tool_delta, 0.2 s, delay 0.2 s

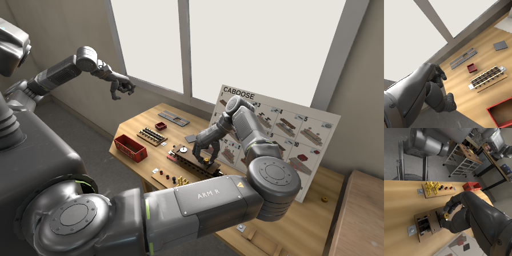R 37 510 540, -1 100 1, -100 -1 -5, 21, tips 15 29 125, 23 65 125, 6 64 125, -10 40 66, -21 39 59. L -320 389 826, 0 100 0, -65 0 -76, 23, tips 17 -20 106, 17 -74 107, 6 -44 74, -10 -40 66, -21 -39 59. Base. Camera 586, -2 56 82, 100 3 0

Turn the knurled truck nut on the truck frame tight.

R501500500501501467489t499503499i500492500m500494500l500500500 L500501500500500500501t500501500i500500500m500500500r500500499l500500500 B500500500
